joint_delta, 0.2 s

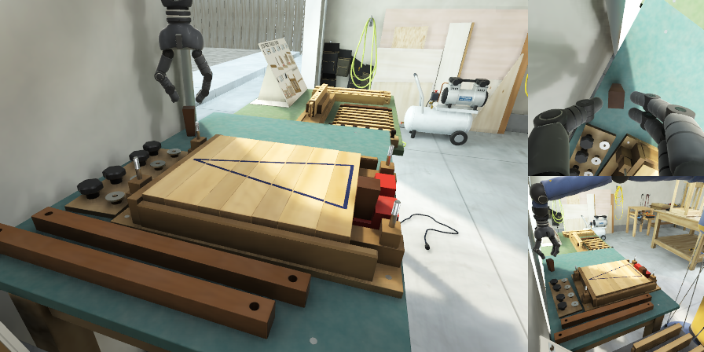R joints 89 10 -130 30 -66 33 -103, 1061 -277 115, 0 0 -100, -75 -66 0, 44, tips 0 -34 176, 15 32 178, -15 33 178. Torso joints 843. Base. Camera 416 316 310, 49 -74 -46, -83 -55 1

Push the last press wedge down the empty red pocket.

R503508508516500489505499t500500500i500500500m500500500 B500500500
